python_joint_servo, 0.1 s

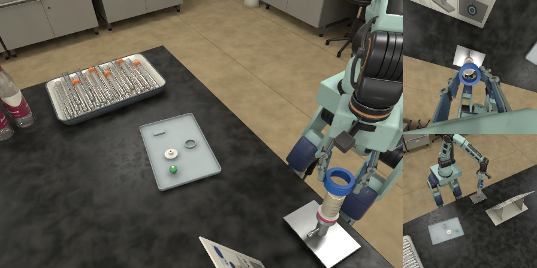R joints 5 11 39 116 -9 56 -172, 374 194 235, 0 -1 -100, 50 -87 1, 57. Torso joints 345. Base. Camera 812 402 763, -35 -63 -69, -85 53 -5
arm.servo_j([0.095, 0.199, 0.678, 2.027, -0.158, 0.971, -2.999])
arm.gripper.move(0.057)
torso.move(0.345)
base.move(0.000, 0.000, 0.000)

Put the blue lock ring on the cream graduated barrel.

arm.servo_j([0.092, 0.209, 0.681, 2.036, -0.161, 0.953, -3.006])
arm.gripper.move(0.047)
